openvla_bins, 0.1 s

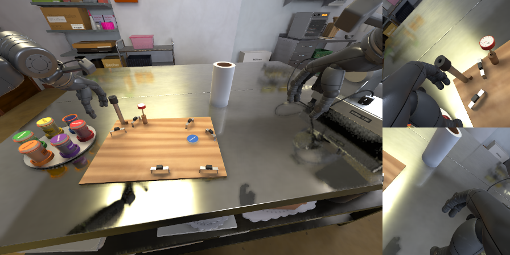R 275 -57 328, 0 76 64, 0 -64 76, 61, tips 15 9 124, 24 85 125, 6 84 125, -10 40 66, -21 39 59. L -338 -68 489, -1 77 64, 5 64 -77, 61, tips 15 -9 124, 23 -85 125, 7 -85 125, -10 -40 66, -21 -39 60. Base. Head 0 30. Camera 417, 0 -76 -65

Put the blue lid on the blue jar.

128 128 128 128 128 128 163 128 128 128 128 128 128 128 128 128 128 128 128 128 128 128 147 129 127 127 135 133 163 128 128 128 128 128 128 128 128 128 128 128 128 128 128 128 128 128 128 128 128
